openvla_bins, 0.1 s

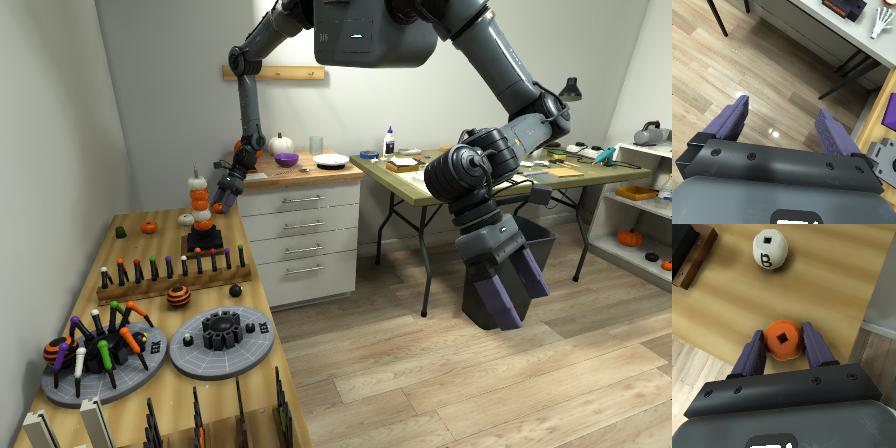R -435 -63 1405, -42 89 -15, -79 -28 55, 52. L 265 113 531, 44 89 -9, -71 28 -65, 94. Base. Camera 1297, 2 -91 -42

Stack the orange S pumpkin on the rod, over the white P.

128 128 128 128 128 128 126 128 128 128 128 128 128 255 128 128 128
